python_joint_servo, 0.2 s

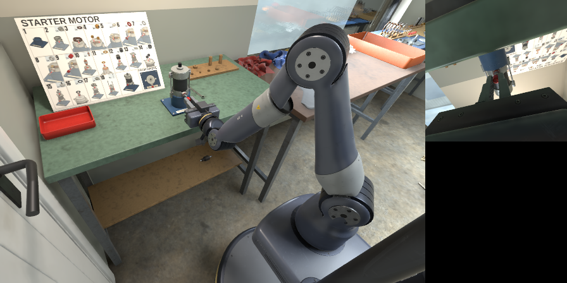R joints -29 38 109 -146 62 -17, 599 175 915, 100 0 1, 0 100 1, 13. Torso joints 351. Base. Camera 2 481 1353, 59 -43 -69, -51 -85 9
arm.servo_j([-0.506, 0.663, 1.894, -2.555, 1.076, -0.302])
arm.gripper.move(0.013)
torso.move(0.351)
base.move(0.000, 0.000, 0.000)

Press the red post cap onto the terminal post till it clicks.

arm.servo_j([-0.506, 0.663, 1.893, -2.553, 1.077, -0.304])
arm.gripper.move(0.008)
